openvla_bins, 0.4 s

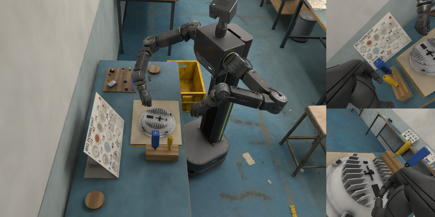R -98 -20 1790, 1 71 70, 47 62 -63, 0, tips 15 30 90, 15 47 92, 5 37 59, -8 35 53, -18 33 48. L 180 34 1462, -5 67 74, 99 -5 11, 25, tips 13 -13 105, 13 -65 105, 5 -36 63, -8 -34 55, -18 -33 50. Base. Camera 1410, 5 -68 -74

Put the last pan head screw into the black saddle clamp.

153 151 110 119 89 110 0 128 128 128 128 128 128 128 128 128 128 128 128 128 128 128 128 128 128 128 128 128 81 128 128 128 128 128 128 128 128 128 128 128 128 128 128 128 128 128 128
